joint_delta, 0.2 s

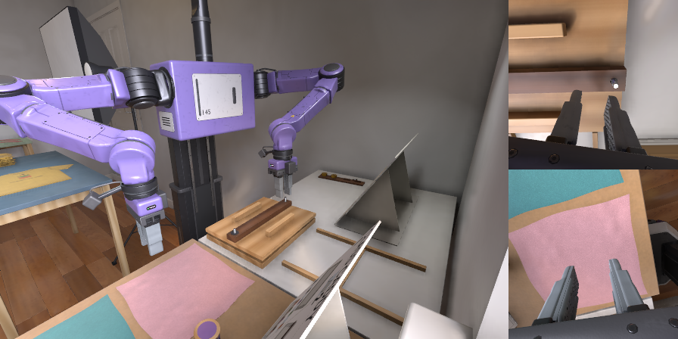R joints 111 92 47 126 -79 -86 -29, 358 -371 912, 0 0 -100, -100 0 0, 40. L joints 97 34 55 126 -89 -71 111, 345 91 885, 6 -2 -100, 8 100 -2, 30. Torso joints 829. Base. Camera 873 -507 1239, -71 63 -32, 67 74 -3

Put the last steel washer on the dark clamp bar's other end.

R501501501501501498501500 L528638443564445508418500 B500500500
